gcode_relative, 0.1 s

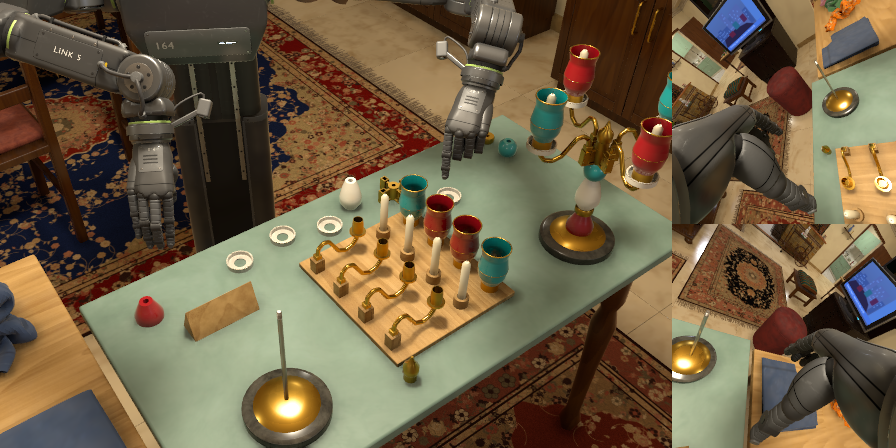R 575 -25 368, 0 0 -100, 100 0 0, 81, tips 13 -10 103, 18 89 104, 3 90 105, -11 90 102, -24 88 86. L 482 419 379, -1 -2 -100, -88 48 0, 54, tips 13 6 104, 13 -85 105, 5 -36 63, -9 -34 56, -18 -33 51. Base. Camera 1412 151 1090, -74 6 -67, 9 100 -1

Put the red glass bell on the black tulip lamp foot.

T2 G91 G1 X-2.2 Y-20.0 Z-10.3 A-1.5 B0.2 C1.1 S47.3
T2 M100 (thumb) 0.1 -2.0 0.3
T2 M100 (little) 0.8 0.1 -1.0
